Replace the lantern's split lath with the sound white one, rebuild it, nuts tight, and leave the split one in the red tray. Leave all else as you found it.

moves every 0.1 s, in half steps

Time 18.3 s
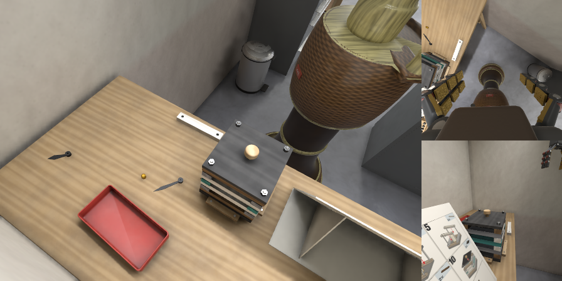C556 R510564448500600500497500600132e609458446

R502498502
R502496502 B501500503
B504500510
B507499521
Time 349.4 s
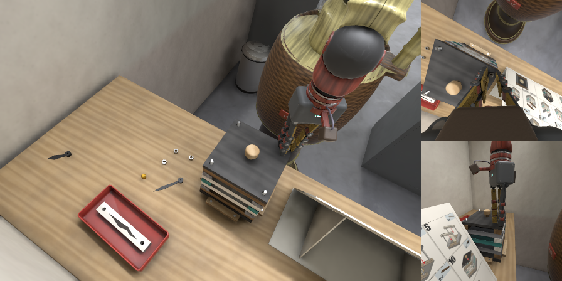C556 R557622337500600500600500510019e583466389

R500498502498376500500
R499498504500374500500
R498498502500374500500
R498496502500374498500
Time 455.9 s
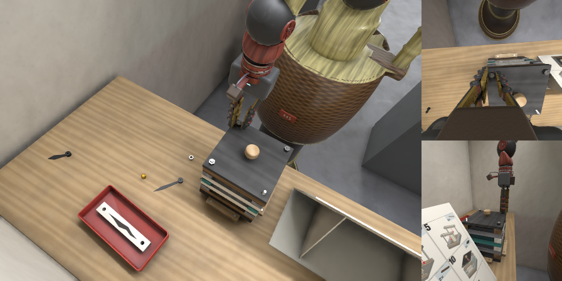C556 R526622355500600500584500446020e571467395

hold
hold
R500496502500450500500
R500496502500400500500
R500498502500376500500
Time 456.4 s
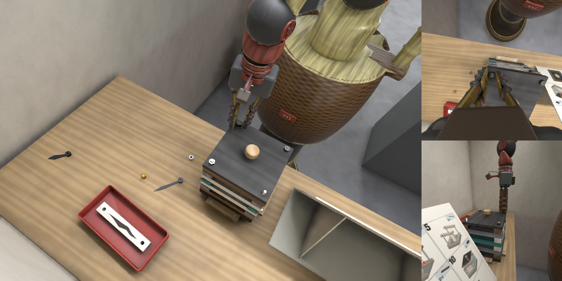C556 R526622355500600500597500477020e571467395

R500498502500382500480
R502498502500408498500
R502496502500440498500
R501496504500472500500
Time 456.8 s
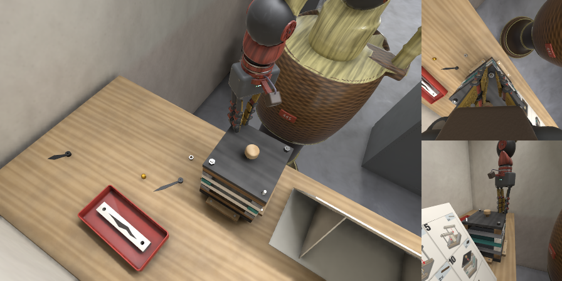C556 R526622355500600500591500542020e571467395

R501498504498490500500
R500498502
R500498502500500500500
hold
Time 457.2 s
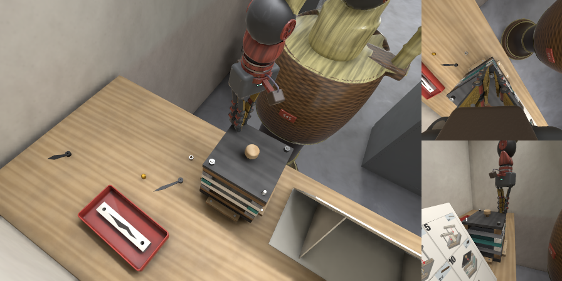C556 R526622355500600500589500546012e571467395

hold
R500498502500512500500
R500498502500522500500
R500498502500526500500
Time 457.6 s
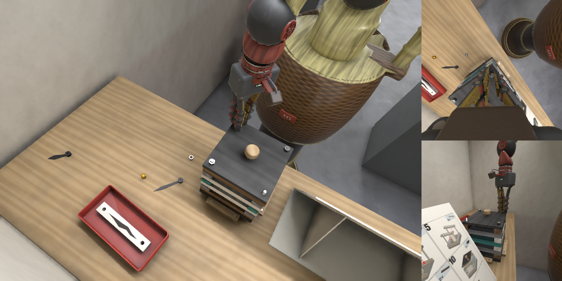C556 R526622355500600500592500539012e571467395

R500498502500524500500
R500498502498520500500
R500498502498516500500
hold
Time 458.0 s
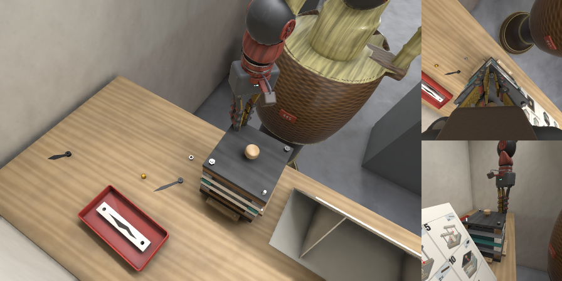C556 R526622355500600500597500526012e571467395

R500498502500504502500
hold
hold
R500498502500500500515
hold
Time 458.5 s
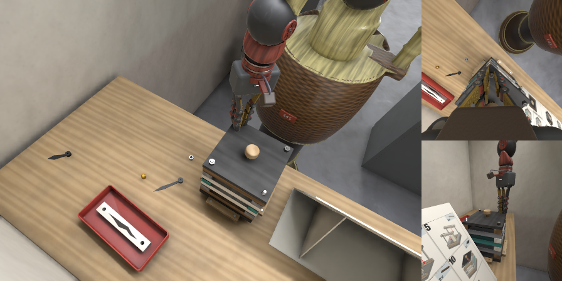C556 R527622355500600500597500524012e571467395

hold
hold
hold
hold
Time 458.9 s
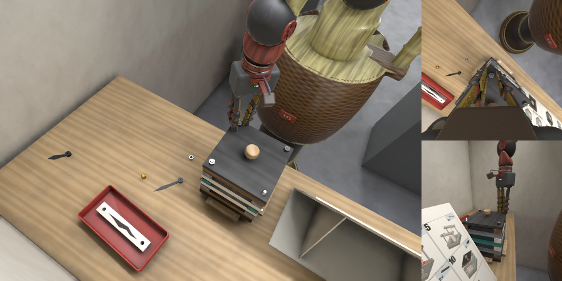C556 R526622355500600500597500524026e571467395

hold
hold
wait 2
R500478502
R498460502500496500500
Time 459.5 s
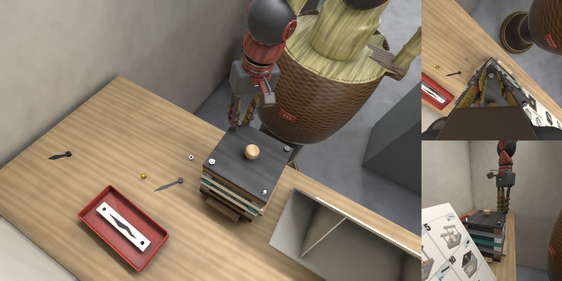C556 R527621355500600500597500524027e571467396

R486444500500482500500
R474442500500464498500
R446456495500438498500
R426482492500416500500
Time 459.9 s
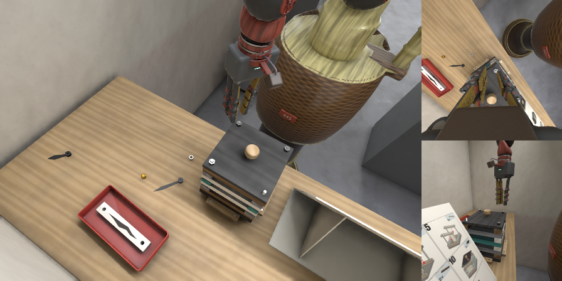C556 R521610354500600500588500548027e574463400

R415514490500400500500
R415534492500394500500
R430556496500392500500
R445568497500390502500
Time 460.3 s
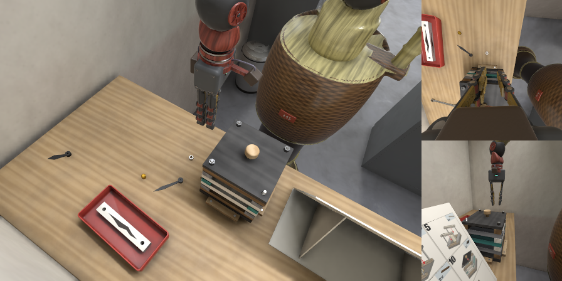C556 R504617352501600500533500594027e560470393

R459580499498390502500
R469584497498390502500
R482590499498392502500
R488592500498394502500
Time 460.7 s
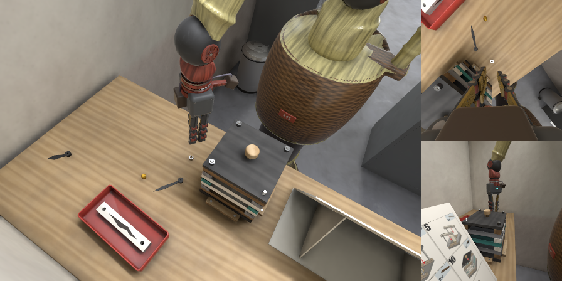C556 R496635351501600500457500590027e547481386

R494590501498402502500
R496588501498418502500
R500576500500448502500
R502564502500478502500
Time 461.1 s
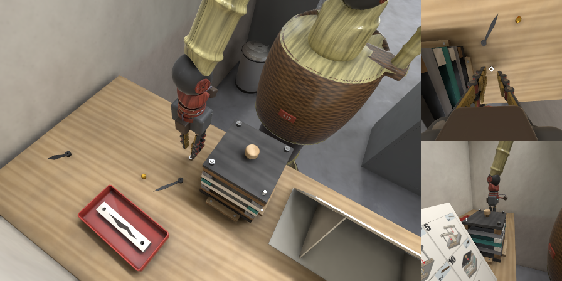C556 R495653351501600500415500553027e538493380

R502544502498494502500
R505528503
R504512501
hold
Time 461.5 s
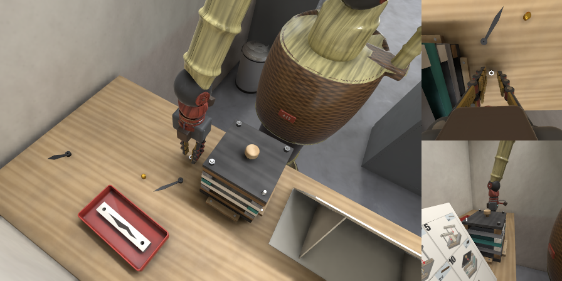C556 R495660351500600500414500550027e535498378

hold
hold
hold
hold
R502496500
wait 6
R502506502
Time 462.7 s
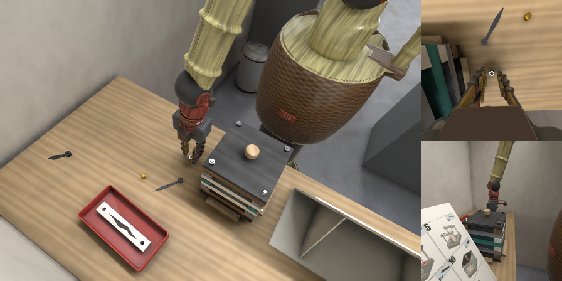C556 R495660350500600500414500551027e535498378

R502516502500498500480
R502520502
R500516500
R502508502500500500500
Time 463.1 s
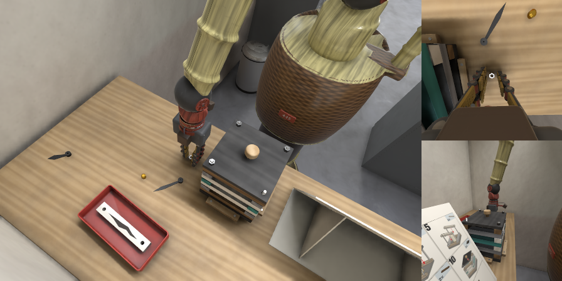C556 R495665350500600500413500550026e533501377

hold
hold
hold
hold
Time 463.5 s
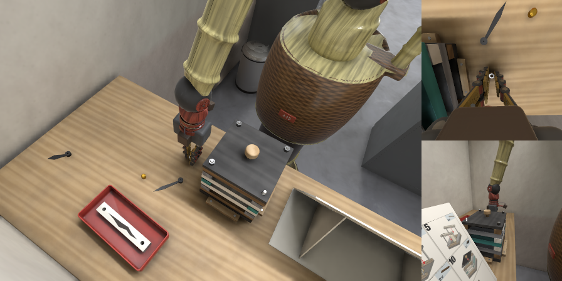C556 R495665351500600500413500550012e533501377

hold
R500478500
R502456500
R502426500500496500500
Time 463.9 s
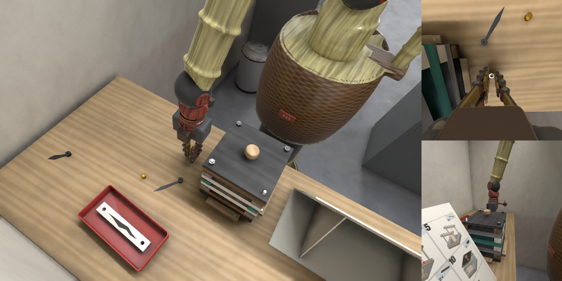C556 R495659350500600500413500550012e535498378

R504408501500484500500
R506392497500454500500
R511388492502424498500
R515390483502402498500
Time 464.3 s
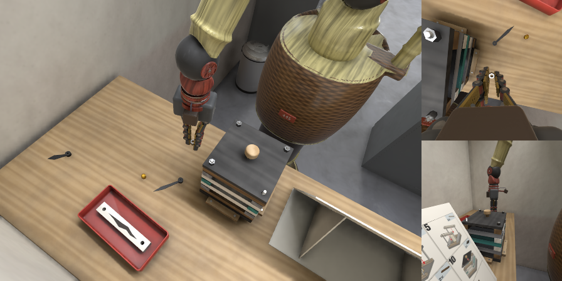C556 R496638349500600500401500514012e545484384

R521396478502394498500
R529402469502392498500
R538410463502390498500
R549420453500390498500
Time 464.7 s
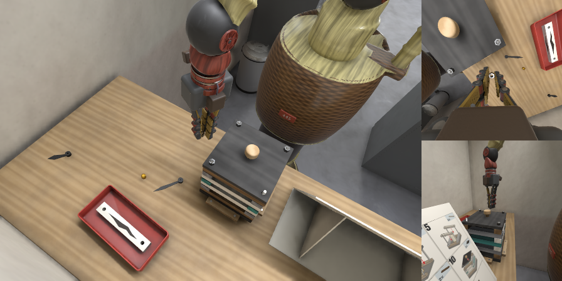C556 R503619343500600500419500441012e557474388

R556428446500390498500
R563440439500390498500
R566454432500390498500
R569468427500392498500
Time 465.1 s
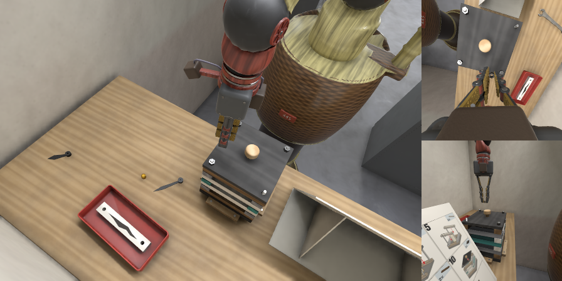C556 R516608330499600501484500401012e567468387

R571478427500392498500
R571486427500392498500
R571492429498398498500
R568500434497418496500
